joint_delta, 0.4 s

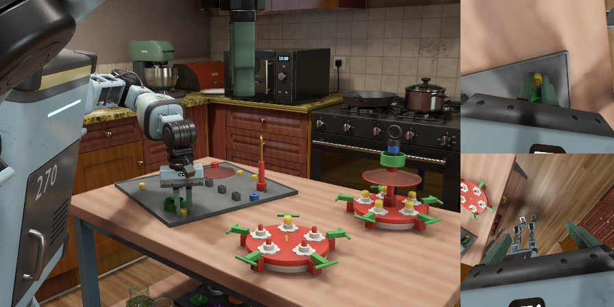R joints 140 45 -89 91 118 -115 52, 423 -266 424, 0 0 -100, 0 -100 0, 110. L joints 101 81 -110 135 72 -74 152, 291 347 23, 0 0 -100, -100 -9 0, 17. Torso joints 490. Base. Camera 399 -795 473, 2 97 -25, 100 -2 -2

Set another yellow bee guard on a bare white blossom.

R499500500499499500498500 L567449499492560468496483 B500500500
